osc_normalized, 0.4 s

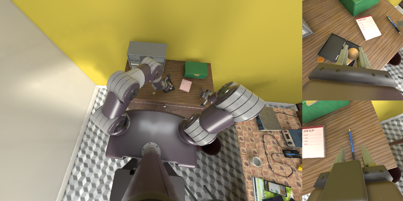R 441 -428 48, 58 -11 -81, -18 -98 1, 50. L 477 -115 82, 48 -51 -71, -73 -69 0, 29. Camera -1 3 884, 36 4 -93, 11 -99 0

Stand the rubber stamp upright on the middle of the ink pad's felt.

[0.000, 0.000, 0.000, 0.000, 0.000, 0.000, -0.07, 0.060, -0.010, -0.092, -0.001, 0.008, 0.010, 0.58]
